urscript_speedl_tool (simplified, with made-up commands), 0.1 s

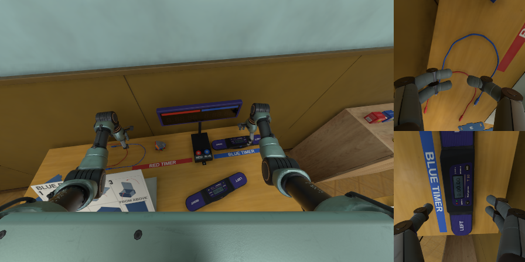R 313 712 459, -1 100 0, -15 0 99, 101, tips 0 -60 146, 12 58 147, -12 58 147. L -438 721 407, -2 100 -1, 42 0 -91, 24, tips 0 21 130, 12 -20 130, -12 -20 130. Base. Head 0 55. Camera 810, 0 82 57, 100 0 0

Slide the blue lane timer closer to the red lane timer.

right: speedl(in_tool([0.059, 0.010, 0.096, 0.00, 0.00, 0.00]), a=5)
right: rq_move(50)
right: set_thumb([0.000, 0.000, 0.000])
right: set_index([0.000, 0.000, 0.000])
right: set_middle([0.000, 0.000, 0.000])
left: speedl(in_tool([0.000, 0.000, 0.000, 0.00, 0.00, 0.00]), a=5)
left: rq_move(206)
left: set_thumb([0.000, 0.000, 0.000])
left: set_index([0.000, 0.000, 0.000])
left: set_middle([0.000, 0.000, 0.000])
set_base([0.000, 0.000, 0.00])
set_head([0.00, 0.00])
